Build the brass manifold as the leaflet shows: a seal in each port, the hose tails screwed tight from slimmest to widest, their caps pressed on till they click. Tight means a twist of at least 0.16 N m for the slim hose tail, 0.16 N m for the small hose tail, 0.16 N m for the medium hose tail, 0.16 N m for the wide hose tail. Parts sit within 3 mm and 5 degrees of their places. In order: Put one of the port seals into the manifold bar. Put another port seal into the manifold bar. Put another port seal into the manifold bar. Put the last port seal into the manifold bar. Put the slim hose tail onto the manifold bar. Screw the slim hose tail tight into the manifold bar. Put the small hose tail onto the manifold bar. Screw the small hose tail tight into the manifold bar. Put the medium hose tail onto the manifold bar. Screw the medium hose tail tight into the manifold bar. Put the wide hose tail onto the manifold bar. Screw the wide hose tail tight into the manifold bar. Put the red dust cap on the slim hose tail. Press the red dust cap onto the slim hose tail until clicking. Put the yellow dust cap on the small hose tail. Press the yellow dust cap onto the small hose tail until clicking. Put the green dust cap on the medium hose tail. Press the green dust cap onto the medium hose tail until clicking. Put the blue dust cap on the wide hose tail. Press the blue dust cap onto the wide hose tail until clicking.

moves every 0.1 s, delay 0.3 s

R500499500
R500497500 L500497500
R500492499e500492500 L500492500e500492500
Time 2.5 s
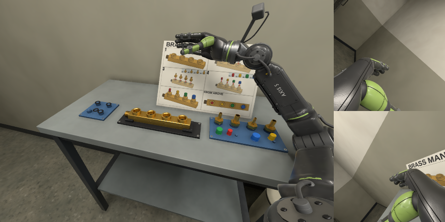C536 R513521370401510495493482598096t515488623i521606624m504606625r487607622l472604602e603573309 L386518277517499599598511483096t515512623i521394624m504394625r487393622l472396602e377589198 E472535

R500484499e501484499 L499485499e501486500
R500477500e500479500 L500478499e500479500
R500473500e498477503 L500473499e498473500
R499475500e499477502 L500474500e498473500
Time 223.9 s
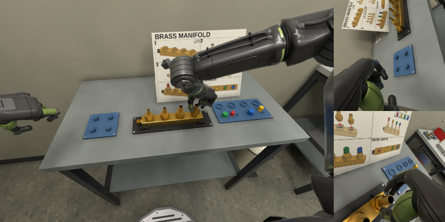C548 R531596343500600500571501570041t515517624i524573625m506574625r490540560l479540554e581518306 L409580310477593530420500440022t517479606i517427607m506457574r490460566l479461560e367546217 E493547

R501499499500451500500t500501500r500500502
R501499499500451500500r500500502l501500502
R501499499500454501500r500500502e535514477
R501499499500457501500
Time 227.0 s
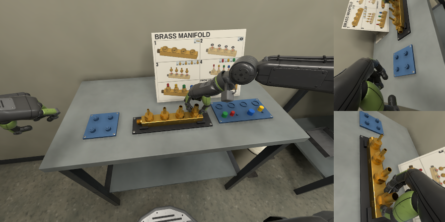C548 R530600343500600500415500552024t515527624i524567625m506567625r490541562l478540556e613533290 L409580310477593530420500440022t517479606i517427607m506457574r490460566l479461560e367546217 E493547

R501500499500538500500r500501497l500500498
R501500499500542500500
R501500499500546500500r500501498l500501498
R501500499500548500500e464491527
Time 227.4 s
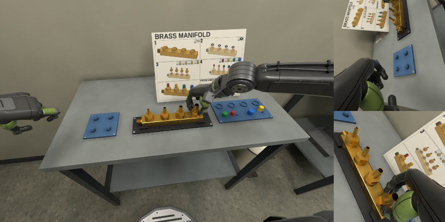C548 R530600343500600500448500586024t515527624i524567625m507566626r490541559l479541553e611535292 L409580310477593530420500440022t517479606i517427607m506457574r490460566l479461560e367546217 E493547

R501500500500550500500
R501500500499550500500r499501499e457491526
R501500499499547500500
R501500499500545499500
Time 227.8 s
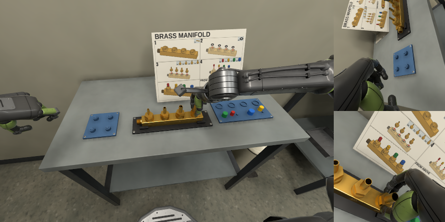C548 R530600343499600500514500599024t515527624i523567625m506566626r490542557l478541551e598532303 L409580310477593530420500440022t517479606i517427607m506457574r490460566l479461560e367546217 E493547

R502500499500540499500e467499514
R502499498499535500500e471491508
R501499499500529500500t509522494i499492498m500490496r500501500e475486504
R501499500500525500500e478488503
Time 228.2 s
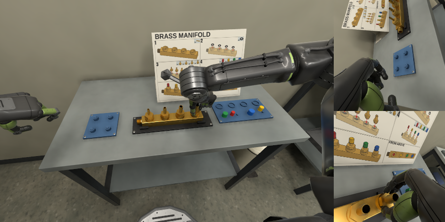C548 R530600342500600500573500568023t511527623i524565625m506566626r489542556l478542551e583531311 L409580310477593530420500440022t517479606i517427607m506457574r490460566l479461560e367546217 E493547

R501499500500521500500
R501499500500517501500t513521494i498491497e488497502
R501499500500511501500
R501499500500505501500t515521494m499490496
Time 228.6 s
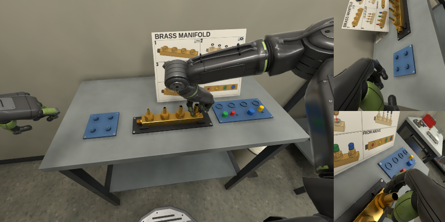C548 R530600342500600500594500533021t508529623i525565625m507564625r490543556l478542551e574527312 L409580310477593530420500440022t517479606i517427607m506457574r490460566l479461560e367546217 E493547

Rt516521494i497491497e497498500
hold
Rt517521493
Rt514521494
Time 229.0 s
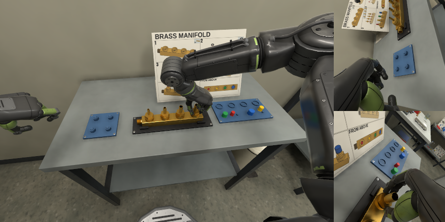C548 R530600342499600500598500520020t507529623i525564625m507564625r490543556l478542551e572526312 L409580310477593530420500440022t517479606i517427607m506457574r490460566l479461560e367546217 E493547

Rt508510498i499495499m500495498
Rt499500500i501500500m500501500
Rt500498500i500502500m500502500
Rt500496500i500504500m500504500
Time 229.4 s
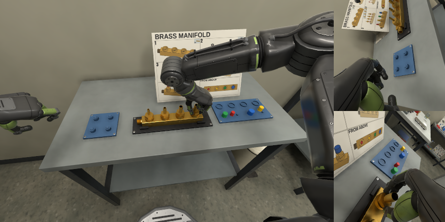C548 R530600342499600500598501521021t508528623i524565625m506564625r490543556l478542551e572526312 L409580310477593530420500440022t517479606i517427607m506457574r490460566l479461560e367546217 E493547

Rt504489500i500512500m500512500r500499502l500499501
Rt507488501i499510500m500512500r500497504l500499503
Rt506492501m500507500r500498507
Rt504498501l501499505
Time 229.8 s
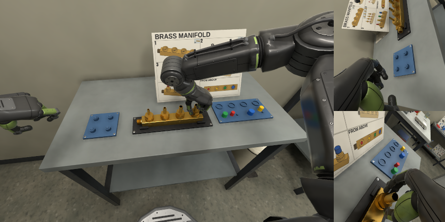C548 R530600342499600500598501520032t508523623i525570625m506570625r490543557l478541551e572526312 L409580310477593530420500440022t517479606i517427607m506457574r490460566l479461560e367546217 E493547

Rt502501500r500500504
Rl500500503
R501493499500498500500r500500502l500500502
R501482499500495500500r500500502e501488495
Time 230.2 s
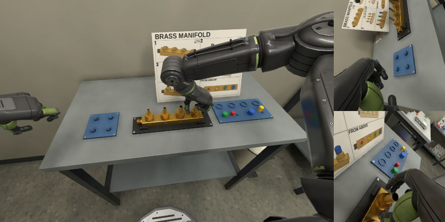C548 R530600342499600500598501520046t514516624i524577625m506577625r490541563l478540556e572526312 L409580310477593530420500440022t517479606i517427607m506457574r490460566l479461560e367546217 E493547

R502474499500492500500e501475489
R502471499500488500500l501500501e504474487
R501475499500488500500e506482490
R501483499500491500500
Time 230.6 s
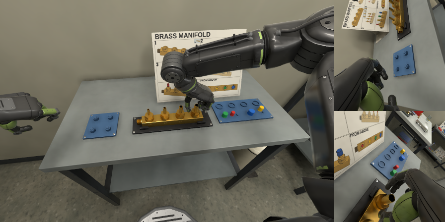C548 R530594342499600500596501527045t515517624i524577625m506577625r490540566l478540558e573520310 L409580310477593530420500440022t517479606i517427607m506457574r490460566l479461560e367546217 E493547

R501491500500495500500l500499501
R501496500500498500500
hold
hold
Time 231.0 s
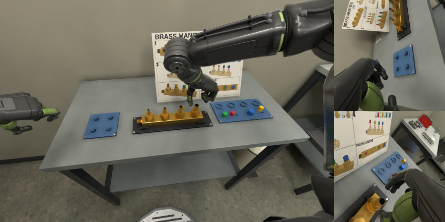C548 R530586342499600500592501539045t515517624i524577625m506577625r490541566l479539559e575515307 L409580310477593530420500440022t517479606i517427607m506457574r490460566l479461560e367546217 E493547

hold
Rt500499501i499502501m500499500
Rt500492501i498509502m499488495
Rt500482501i495519501m499472476
Rt501476499i495523498m499471461
Rt500479498i494518497m499482460
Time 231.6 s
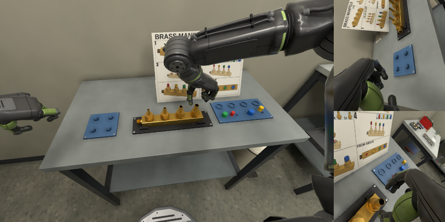C548 R530586342499600500592500540047t515516625i523579626m506576625r490540566l478539560e575515306 L409580310477593530420500440022t517479606i517427607m506457574r490460566l479461560e367546217 E493547

Ri495511497m501493474
Rt500495499i497504499m501499490
Rm500499495
Rt500501500i499499500m500500498
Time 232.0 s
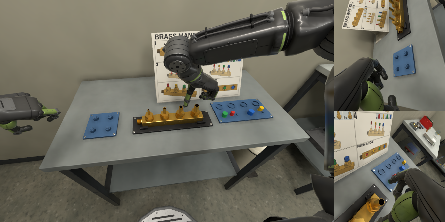C548 R530586342499600500592501540069t515491624i517604624m505545582r490540566l478539560e575515306 L409580310477593530420500440022t517479606i517427607m506457574r490460566l479461560e367546217 E493547

R503499499500497500500t500513501i499488501
R505499500499494499500t500514502i499488501
R509498500499490498500t500512500i500488500
R512498501498485498500t500510500i500489500
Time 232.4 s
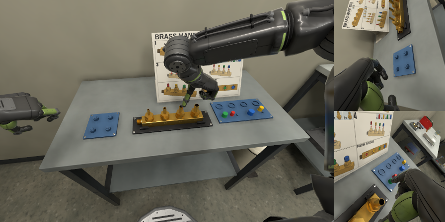C548 R530586342499600500592500540070t515488623i515603625m506544575r490540566l478539560e576515306 L409580310477593530420500440022t517479606i517427607m506457574r490460566l479461560e367546217 E493547

R514498501498482498500t500510500i500488500
R515498501498482497500t500512500i500488500
R515498501498482497500t500510500i500489500
R514499501497481497500t500509500i500488500
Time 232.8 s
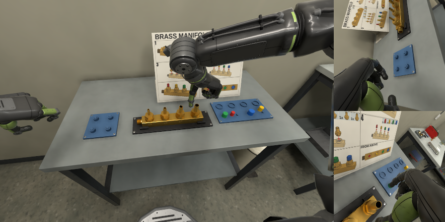C548 R534586343502600498583499556044t515505625i515586626m506544575r490540566l478539560e582515304 L409581310477593530420500440022t517479606i517427607m506457574r490460566l479461560e367546217 E493547

R514499501498482497500t500509500i500494500e519500489
R515499501498482497500t500509500i500494500e520500488
R515498501498482497500t500502499i500494499m500500499l500500499
R515499501498482497500t501509498i502486497m500500497r500500498l501501498
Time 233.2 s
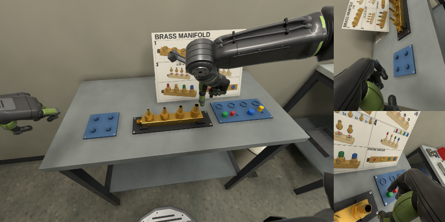C548 R540585343508600495564498577025t515518625i515571626m506544575r490540566l478539560e591516300 L409580310477593530420500440022t517479606i517427607m506457574r490460566l479461560e367547217 E493547

R515499501498481497500t500504499i500496499m500500499r500499500l501500500
R515499501499481497500t501511498i501493498m500500499r500500498l500500499
R516499501499482497500t500498501i499507502m500500502r500500501l500500501
R516499500499482497500
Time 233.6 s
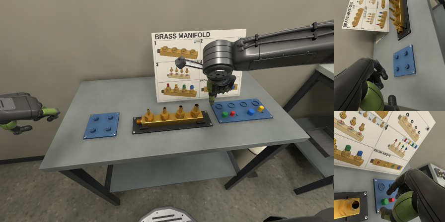C548 R547585344514599495541499591011t515526624i516561624m506544573r490540565l479539559e600518295 L409580310477593530420500440022t517479606i517427607m506457574r490460566l479461560e367546217 E493547

R516499500499481497500
R516500500500481497500
R517500501500482496500e523519483
R517500501500482496500e522519482
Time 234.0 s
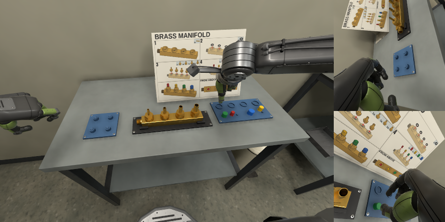C548 R553585345520598498514499599013t515527624i516566626m506544574r490540566l479539559e610522288 L409580310477593530420500440022t517479606i517427607m506457574r490460566l479461560e367546217 E493547

R517500501501481497500e521518479
R518500501501481497500e519516478
R518501501501482496500
R518502501501482496500
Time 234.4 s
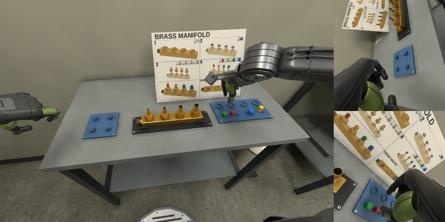C548 R560585346525597504486499599014t515526624i515567626m506544574r490540566l479539560e619530279 L409580310477593530420500440022t517479606i517427607m506457574r490460566l479461560e367546217 E493547

R517505501501481496500e515523480
R517508500501481497500
R514518500501485497500
R508530500501490498500
